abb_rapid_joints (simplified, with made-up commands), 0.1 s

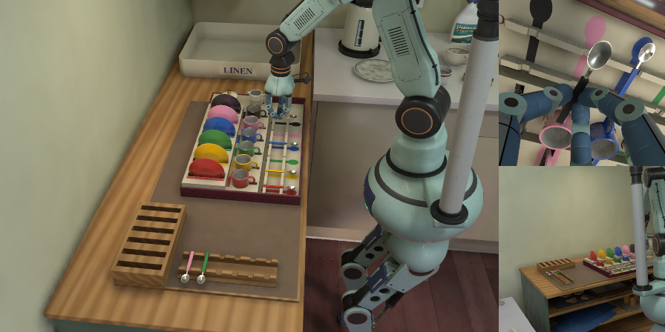R joints 24 16 118 4 41 -108, 377 -168 100, 1 0 -100, 16 99 1, 4, tips 0 -18 146, 6 1 147, -5 2 147. Torso joints 304. Base. Camera 315 1126 940, 9 -77 -63, -99 -12 0
MoveAbsJ [24.1,15.8,118.0,4.2,40.8,-108.0], v10, fine, tool0;
g_MoveTo 3.8;
Set_thumb [0.0,-18.3,146.3];
Set_index [5.7,1.1,147.2];
Set_middle [-5.3,1.7,147.5];
Set_torso [303.9];
Set_base [0.0,0.0,0.0];

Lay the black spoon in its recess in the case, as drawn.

MoveAbsJ [29.9,20.4,115.8,4.2,38.9,-121.1], v400, fine, tool0;
g_MoveTo 3.4;
Set_thumb [0.0,-10.7,143.3];
Set_index [-7.7,-4.9,139.5];
Set_middle [8.0,-4.3,139.4];
Set_base [-0.1,0.0,0.0];
